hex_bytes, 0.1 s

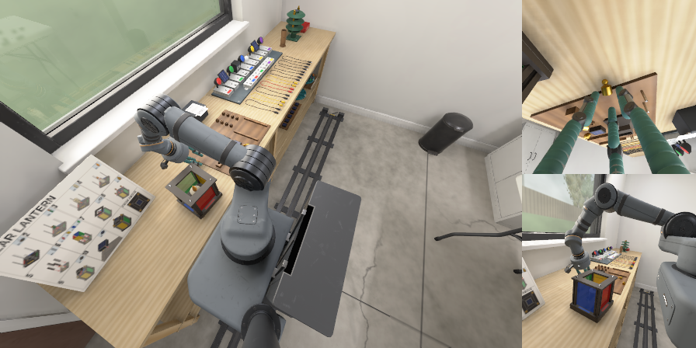R -329 800 585, 27 89 37, -96 23 15, 40. Base. Camera 839, 0 85 53, 100 0 0

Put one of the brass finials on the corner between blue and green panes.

82481A840800800800B07800800800
